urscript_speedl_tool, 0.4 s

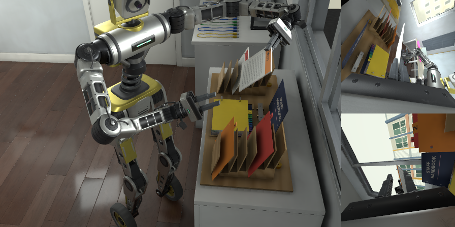R 125 822 1118, 91 -40 -12, 39 91 -10, 30. L 355 721 1300, -58 39 -72, -67 -73 14, 3. Base. Camera 1894, -3 62 78, 100 5 0

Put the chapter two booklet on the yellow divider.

speedl(in_tool([0.000, 0.000, 0.000, 0.00, 0.00, 0.00]), a=5) # right
rq_move(185) # right
speedl(in_tool([0.008, -0.013, 0.153, -0.41, -0.05, -0.50]), a=5) # left
rq_move(255) # left
set_base([0.000, 0.000, 0.000])
